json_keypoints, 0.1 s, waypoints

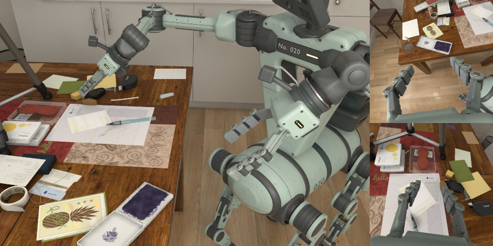R 553 -438 110, 36 -60 -71, -86 -50 0, 58. L 568 174 214, 52 -48 -71, -68 -73 0, 96. Camera 972 515 628, -54 -64 -55, -76 65 0
{"right": {"points": [510.7, -365.1, 195.7, 587.0, -417.9, 110.3, 519.7, -457.2, 110.0]}, "left": {"points": [505.7, 231.7, 298.8, 528.6, 131.4, 214.2, 607.2, 216.2, 214.0]}}

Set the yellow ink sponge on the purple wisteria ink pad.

{"right": {"points": [515.9, -464.4, 165.2, 574.3, -537.7, 80.8, 498.7, -556.5, 80.8]}, "left": {"points": [505.0, 231.4, 298.9, 529.0, 131.4, 214.3, 606.8, 216.9, 214.2]}}
